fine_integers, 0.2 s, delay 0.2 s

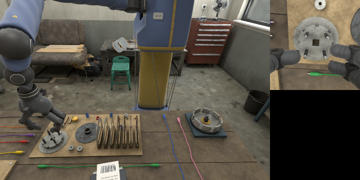R 839 -569 97, 0 -1 -100, -5 100 -1, 44, tips 0 -34 159, 15 32 160, -15 32 160. Base. Camera 1229 -190 579, -82 -1 -57, -2 100 1
83937,-56937,9730,-845,31375,-86,4395,0,-3424,15871,1517,3212,15984,-1517,3231,15992,0,0,0

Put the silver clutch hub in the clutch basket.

83938,-56975,9087,-835,31360,-107,5162,0,-3824,16321,1517,4012,16834,-1517,4031,16842,3,-2,2
